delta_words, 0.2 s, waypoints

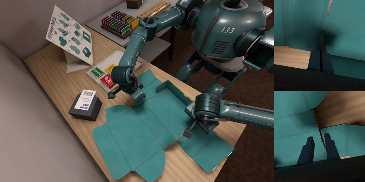R -53 532 311, 18 98 12, -57 0 82, 23. L 193 562 190, 15 98 10, -55 0 83, 2. Base. Camera 617, -10 83 55, 99 12 0

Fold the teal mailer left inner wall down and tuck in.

R down 14 near 2 tipaway 1 tipright 2 close 5 L right 0 tipaway 0 close 2
